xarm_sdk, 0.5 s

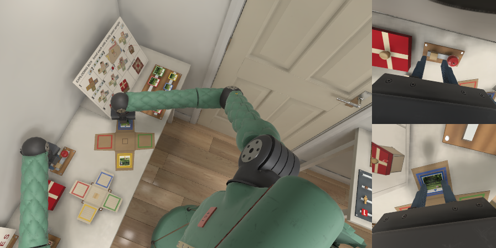R 663 -325 823, 0 0 -100, -84 -54 0, 36. L 800 18 872, 0 1 -100, 13 -99 -1, 38. Base. Camera 270 60 2076, 9 -39 -92, -87 -48 12
right.set_servo_cartesian([662.8, -325.5, 822.7, 179.9, 0.2, -57.5])
right.set_gripper_position(281)
left.set_servo_cartesian([799.8, 18.2, 872.0, -179.7, 0.0, 7.7])
left.set_gripper_position(293)
base.move(0.0, 0.0, 0.0)

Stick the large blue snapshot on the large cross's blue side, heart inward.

right.set_servo_cartesian([662.8, -325.6, 810.9, 179.9, 0.1, -57.5])
right.set_gripper_position(276)
left.set_servo_cartesian([799.3, 18.3, 872.3, -179.7, 0.0, 7.7])
